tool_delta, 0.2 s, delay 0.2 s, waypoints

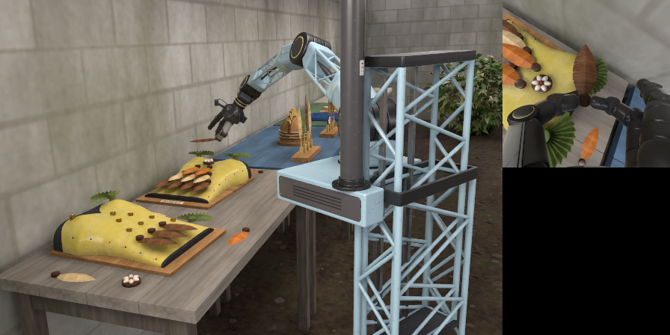R -173 411 2181, -60 79 11, -7 -19 98, 16, tips 0 -23 158, 30 96 175, 0 16 160, -30 99 175. Base. Camera 1399, -1 25 97, 100 4 0

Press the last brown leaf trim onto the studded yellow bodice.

R512455497513503484486t500515491i500498501m500477486r500497501 B500500500
